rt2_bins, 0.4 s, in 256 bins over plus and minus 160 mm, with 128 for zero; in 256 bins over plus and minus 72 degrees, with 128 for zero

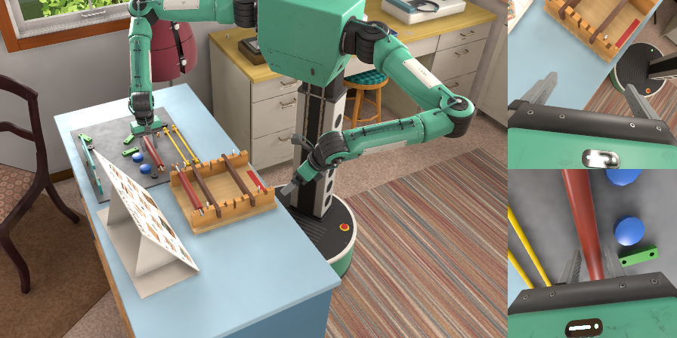R 496 -436 34, 0 0 -100, 86 -50 0, 38. L 562 244 237, -2 -53 -85, -100 4 1, 110. Base. Camera 1602 760 1267, -64 -41 -65, -54 84 0

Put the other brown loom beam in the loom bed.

0 128 128 124 128 128 128 167 128 128 128 128 128 128 0 128 128 128
